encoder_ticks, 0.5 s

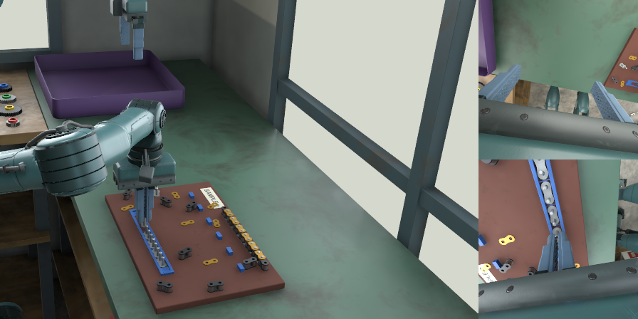R joints 120 44 -116 108 -71 80 -32, 430 -190 46, -1 0 -100, -100 0 1, 4. L joints 140 23 -127 64 -45 100 -150, 507 202 267, 0 0 -100, 0 -100 0, 110. Torso joints 265. Base. Camera 127 -1281 727, 38 82 -44, 92 -39 7
3413,2548,730,3281,1245,2960,1685,4,3643,2308,603,2774,1540,3189,339,110,265,0,0,2048

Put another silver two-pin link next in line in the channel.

3400,2546,725,3284,1233,2947,1689,0,3642,2308,603,2774,1540,3189,339,110,265,0,0,2048
